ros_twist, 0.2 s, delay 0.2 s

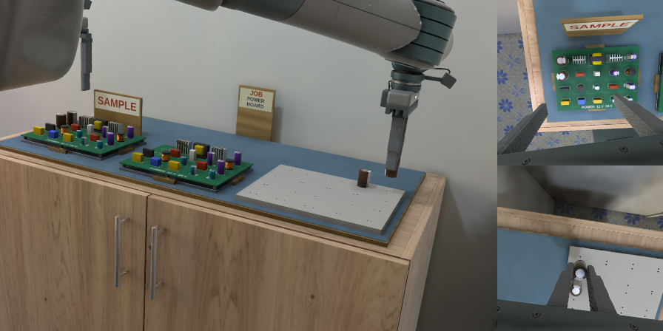R 667 -553 92, 0 0 -100, -100 9 0, 25. L 617 282 169, 0 0 -100, 0 -100 0, 128. Base. Camera -573 -622 446, 90 30 -31, 33 -94 8

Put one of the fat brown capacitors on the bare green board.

right_twist: {linear: {x: -0.022, y: 0.245, z: 0.016}, angular: {x: 0.00, y: 0.00, z: 0.00}}
right_gripper: {position: 0.021}
left_twist: {linear: {x: 0.000, y: 0.000, z: 0.000}, angular: {x: 0.00, y: 0.00, z: 0.00}}
left_gripper: {position: 0.128}
cmd_vel: {linear: {x: 0.000, y: 0.000}, angular: {z: 0.00}}
